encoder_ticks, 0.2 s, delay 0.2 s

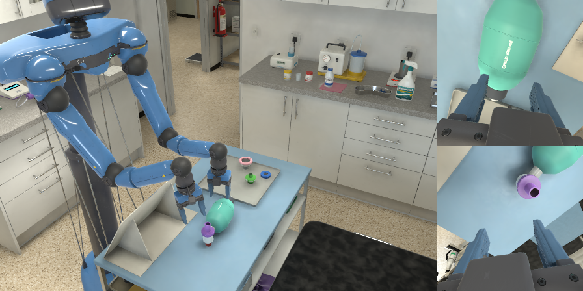R joints -13 29 87 0 -107 -138, 614 -92 204, 16 4 -99, 47 88 11, 68. L joints -8 25 82 0 -106 -64, 575 143 134, 0 0 -100, -96 -30 -1, 64. Torso joints 802. Base. Camera 1344 -976 1222, -48 70 -52, 83 55 -2
1899,2383,3034,2048,832,474,68,1953,2328,2983,2046,837,1314,64,802,0,0,2048

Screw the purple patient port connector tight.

1837,2483,2757,2045,915,309,68,1952,2328,2984,2046,836,1314,64,802,0,0,2048
